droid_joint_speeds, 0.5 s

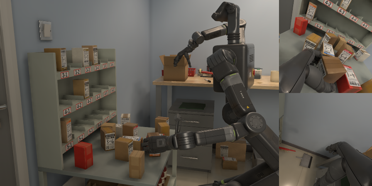R joints -7 126 20 127 91 -50 58, 414 -283 1070, 0 0 -100, 100 0 0, 96, tips 15 -12 123, 21 106 124, 4 106 125, -13 107 122, -28 104 102. L joints -32 15 49 100 102 -56 -8, 262 449 764, 52 -72 -46, -81 -59 0, 74, tips 15 -2 125, 21 -91 126, 4 -91 125, -12 -91 122, -28 -92 108. Torso joints 266. Base. Camera -276 1476 1237, 51 -84 -19, -86 -51 -1

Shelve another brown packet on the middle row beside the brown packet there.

[0.00, 0.00, 0.00, 0.00, 0.00, 0.00, 0.00, 0.00, 0.000, 0.000, 0.000, 0.000, 0.000, 0.000, 0.000, 0.000, 0.000, 0.000, 0.000, 0.000, 0.000, 0.000, 0.000, 0.00, 0.00, 0.00, 0.00, 0.00, 0.00, 0.00, 0.34, 0.000, -0.014, 0.000, 0.000, 0.008, 0.000, 0.000, 0.015, 0.000, 0.000, 0.014, 0.000, 0.001, 0.014, 0.003, 0.000, 0.000, 0.000, 0.000]
